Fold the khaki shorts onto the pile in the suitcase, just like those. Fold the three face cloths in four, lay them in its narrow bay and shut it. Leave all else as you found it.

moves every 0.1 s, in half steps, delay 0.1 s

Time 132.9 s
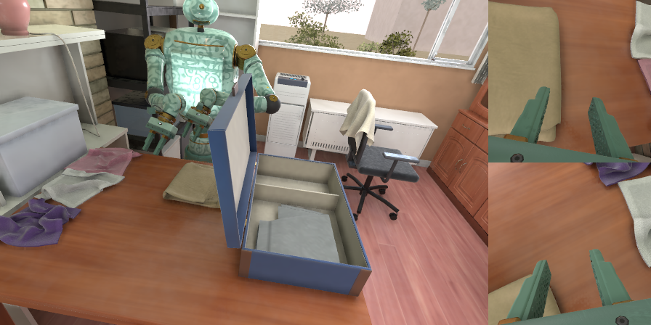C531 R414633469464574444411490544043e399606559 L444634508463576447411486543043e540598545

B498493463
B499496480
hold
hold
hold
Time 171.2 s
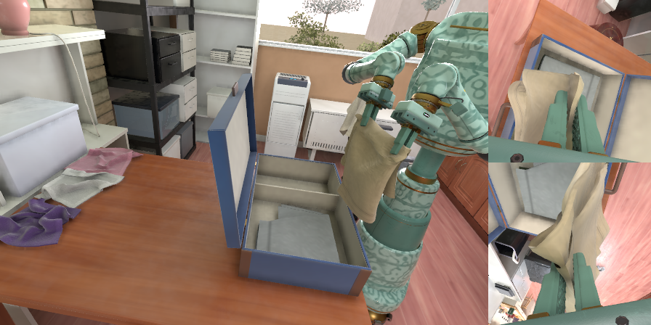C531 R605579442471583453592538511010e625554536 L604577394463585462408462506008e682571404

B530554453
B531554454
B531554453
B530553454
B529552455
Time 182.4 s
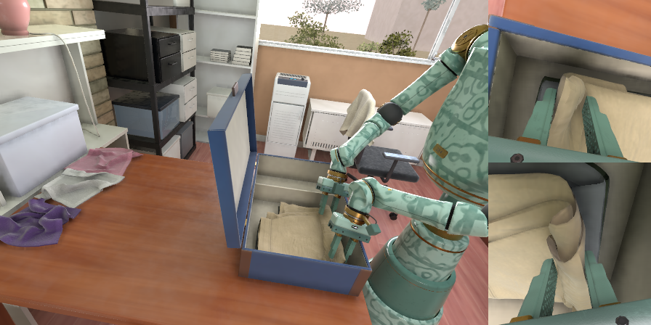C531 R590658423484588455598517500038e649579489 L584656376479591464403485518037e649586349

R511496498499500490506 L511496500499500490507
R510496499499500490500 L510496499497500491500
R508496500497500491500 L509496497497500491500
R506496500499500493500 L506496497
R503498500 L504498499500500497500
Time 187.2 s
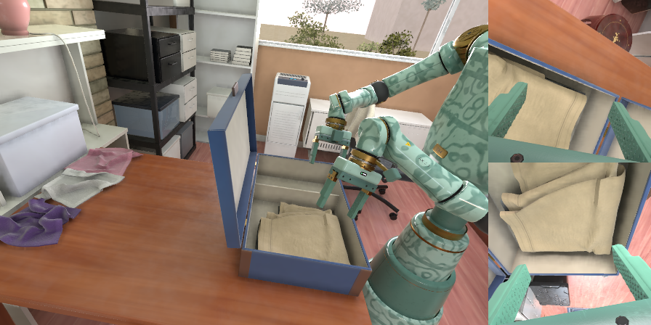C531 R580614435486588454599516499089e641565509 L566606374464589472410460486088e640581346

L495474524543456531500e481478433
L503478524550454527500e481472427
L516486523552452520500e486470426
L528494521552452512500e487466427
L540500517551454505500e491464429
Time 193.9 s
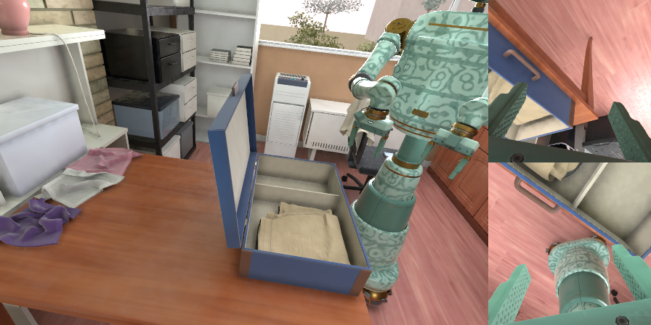C531 R617606454500600500435500576089e628561525 L668605429466591477556500417088e756562416

B499491507
B497484513
B496478518
B495472522
B494468525
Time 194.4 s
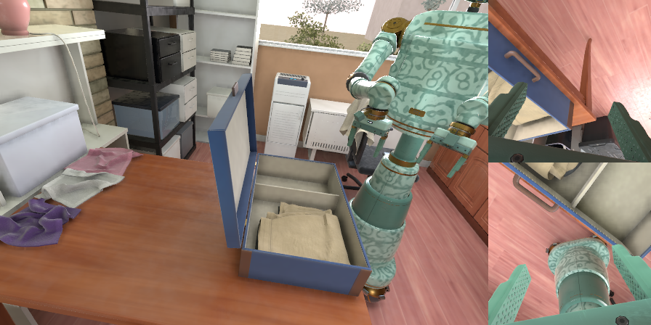C531 R617606456500600500431500573089e624561528 L669605433467591475559500420088e756562426

B493463530
B492459533
B492454536
B492452538
B492450541
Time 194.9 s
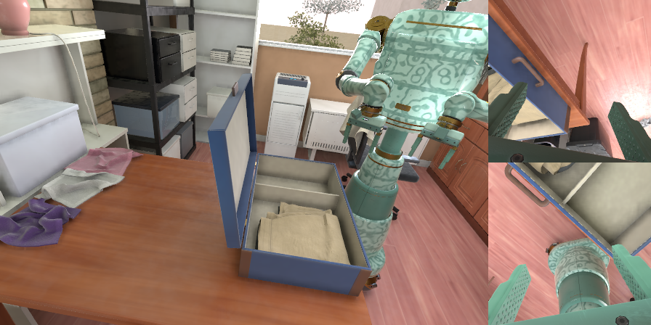C531 R614606464500600500423500564089e612561536 L668605447470591472568500427088e756562451

B491447543
B491446543
B490445544
B490444545
B491445544
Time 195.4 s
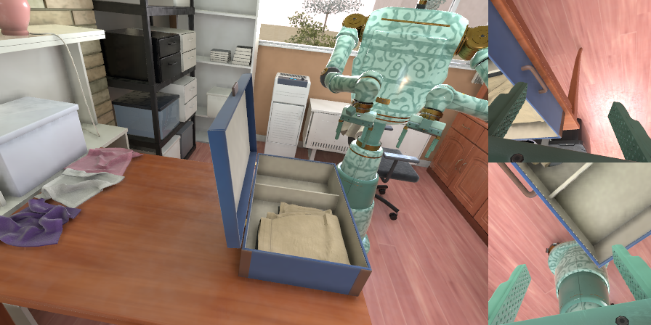C531 R610606472500600500414500551089e596561543 L666605464475591467579500439088e752562483

B491447542
B491448541
B492451539
B492454537
B492458534
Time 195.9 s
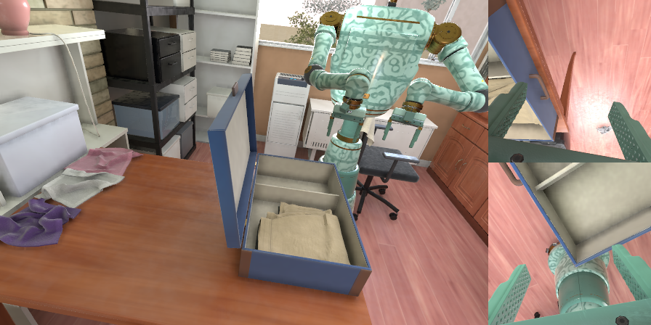C531 R604606479500600500408500539089e583561547 L661605479479591464587500450088e745562506

B493462530
B494466527
B495471524
B495477519
B496483514
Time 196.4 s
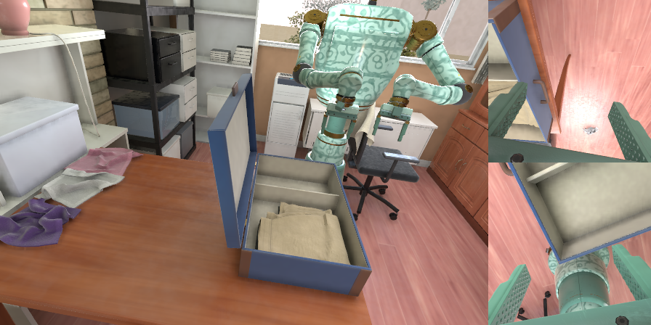C531 R600606484500600500404500528089e571561549 L656605490484591462592500460088e737562526

B498488509
B499494505
B499497501
B498496501
B496492502
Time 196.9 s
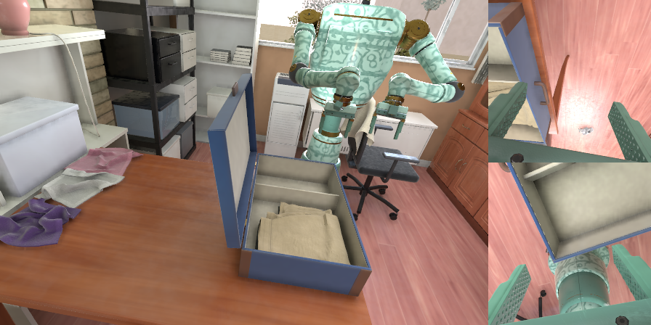C531 R598606485500600500403500526089e567561550 L654605493485591462593500463088e733562532

B493488503
B490484504
B488480505
B487476505
B486473506
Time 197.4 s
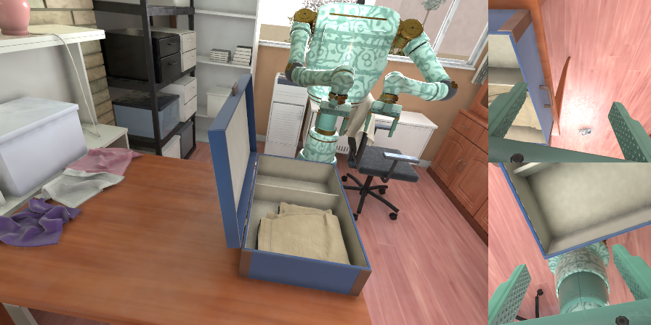C531 R594606490500600500403500524089e562561555 L650605499485591461593500464088e729562538

B484470507
B481467508
B480464509
B479461509
B478459510
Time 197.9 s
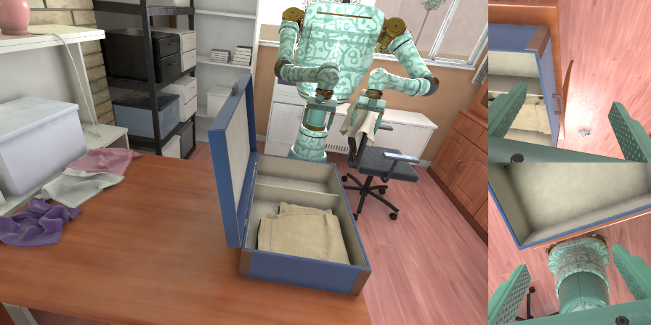C531 R583606502500600500402500522089e550561565 L639605512486591461594500467088e717562554

B476457510
B475455511
B475454511
B474454511
B474453511
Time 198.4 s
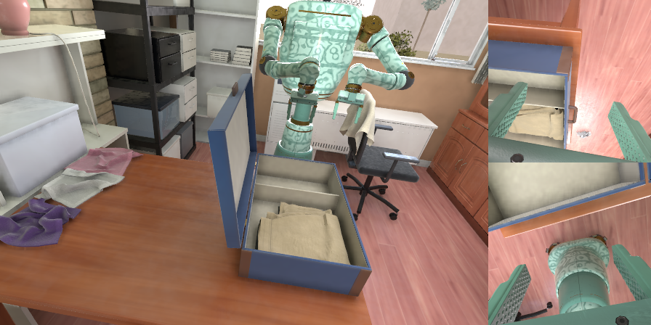C531 R566606520500600500402500518089e528561583 L622605532488591460596500471088e696562579

B474452511
B474452511
B474453511
B475454511
B475454511
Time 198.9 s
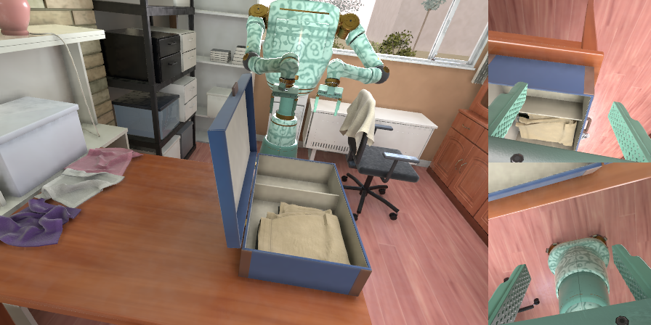C531 R549606536500600500401500514089e508561598 L603605551490591460597500475088e675562601

B476457511
B477458510
B478460509
B479462509
B480464509
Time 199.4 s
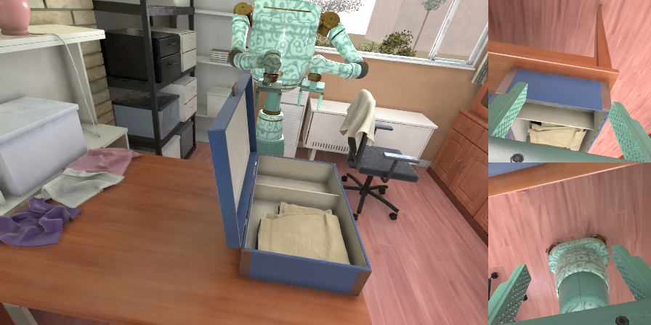C531 R533606550500600500400500510089e490561610 L587605567491591460598500478088e657562619

B482468508
B484471507
B486474506
B487478505
B489482504
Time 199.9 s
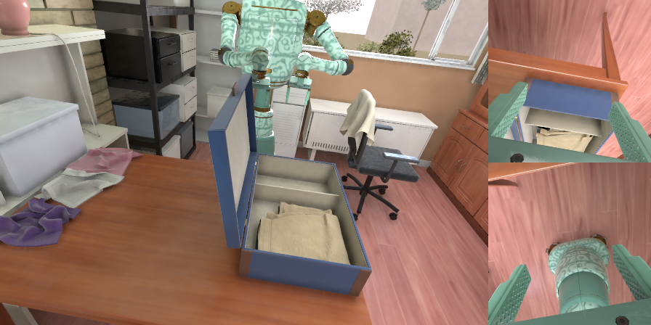C531 R521606560500600500400500507089e477561618 L574605578492591459598500481088e645562632

B492485504
B494489503
B496493502
hold
B501496500
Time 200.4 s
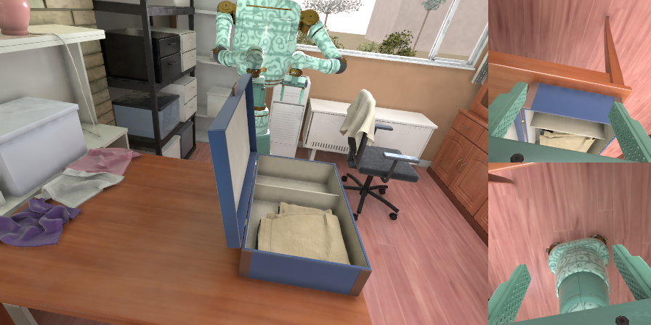C531 R516606564500600500400500506089e473561621 L570605582493591459598500482088e640562636

B504492499
B508486500
B511479500
B514473500
B517467499
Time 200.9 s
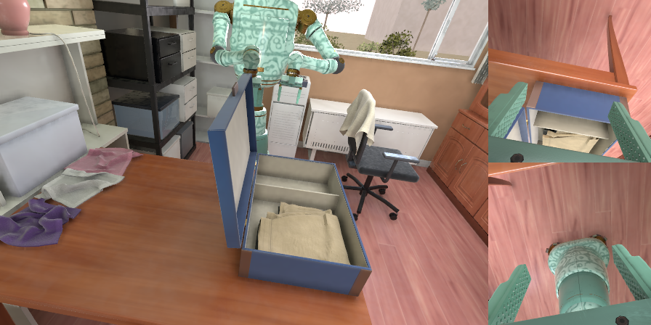C531 R509606561500600500400500506089e464561617 L563605579492591459598500482088e631562632

B520462499
B522457500
B525453500
B527449499
B528447499
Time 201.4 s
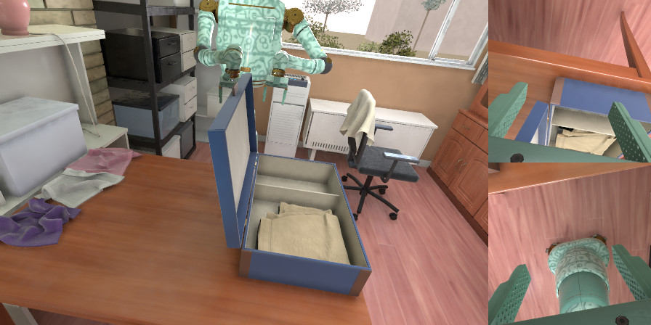C531 R486606551500600500400500506089e440561607 L540605569492591459598500482088e607562621

B528445500
B530443500
B530442499
B530442499
B530442499
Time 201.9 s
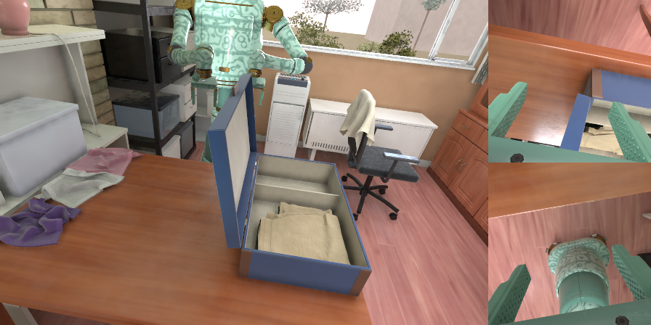C531 R455606537500600500400500507089e409561593 L508605555492591459598500481088e576562607

B530444499
B528446499
B526449500
B525452500
B523456500
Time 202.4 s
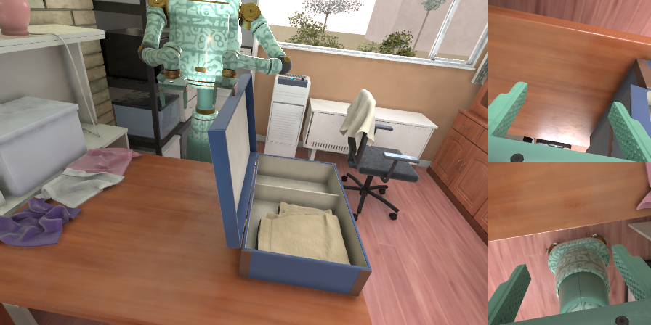C531 R425606524500600500400500507089e380561581 L478605542492591459598500481088e547562594

B520461499
B517467499
B515472500
B512477500
B509483500
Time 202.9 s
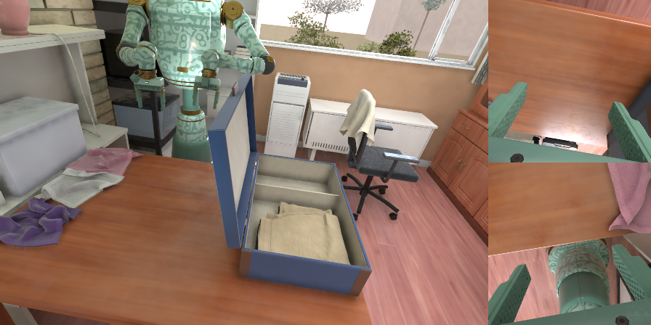C531 R405606516500600500400500507089e362561573 L459605534492591459598500481088e529562586

B505490500
hold
hold
hold
hold
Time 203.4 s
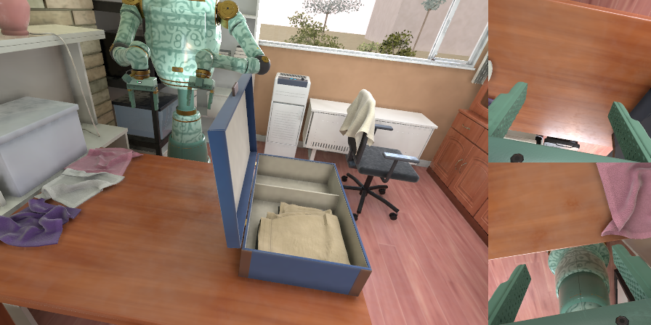C531 R402606514500600500400500507089e359561572 L456605533492591459598500481088e526562585

hold
hold
R501506501e496504498 L501506501e499508501
R501516501e493514496 L501516501e499522501
R499528501e492526494 L500528500e497534503
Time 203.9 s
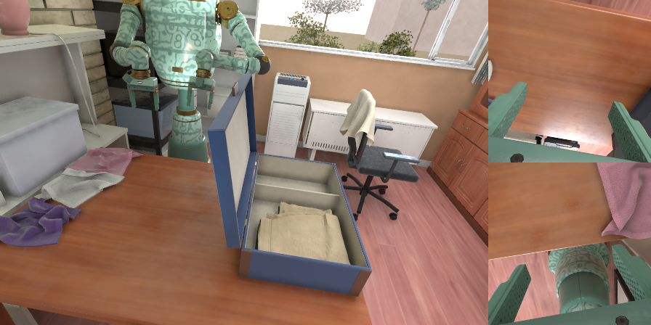C531 R402607514500600500400500507089e359562572 L456606533492591459598500481088e526564586

R500538500e492534494 L499538499e497544503
R500548500e492538494 L500548500e498550504
R501554501e493542496 L500554503e498552504
R499550501e493542496 L500550503e497548503
R499540501e493540496 L500540500e500544500
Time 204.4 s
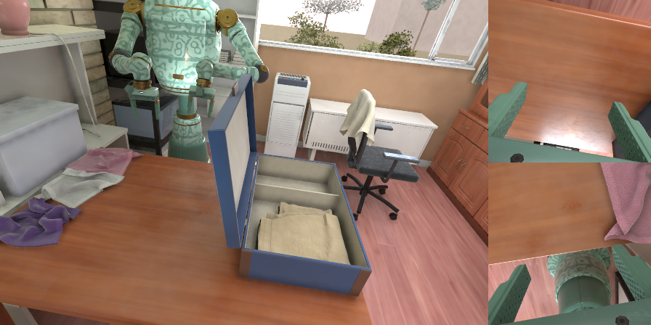C531 R402618514500600500400500507089e357570571 L456617532492591459598500481088e526575587

R500538500e495540494 L500538500e499546499
R500540500e495542494 L500540500e499546499
R500544500e495542494 L499544501e500546500
R500542500e493540493 L500540500e499546499
R500540503e493540493 L499540501e499546499
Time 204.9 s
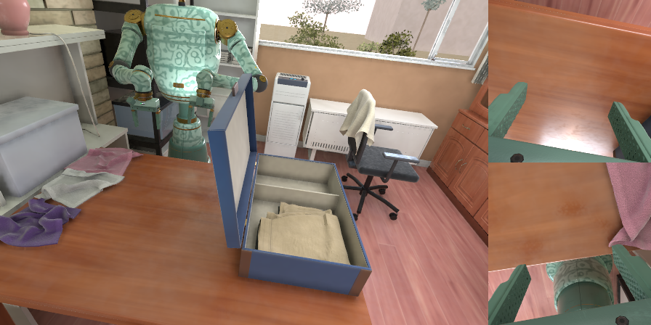C531 R402630514500600500400500507089e355583569 L456630532492591459598500481088e526589587

R500538503e493540493 L500540503e500544497
R500540500e493540493 L501540501e500546497
R500542500e493542493 L500540500e499548499
R500542500501500499500e492542491 L500542500e499548499
R499540501e492540491 L500542500e500546497
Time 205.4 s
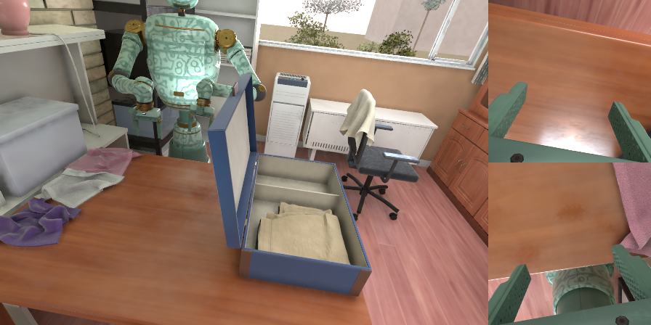C531 R402641514500600500400500507089e353594567 L456641532492591459598500481088e526601586

R499542501e490540490 L500542500e500546497
R500542503e490540490 L499540501e499548499
R501540501e489538488 L499538501e499548499
R500536500e488536487 L501536501e499548499
R499530501e485532484 L501530501e499548496
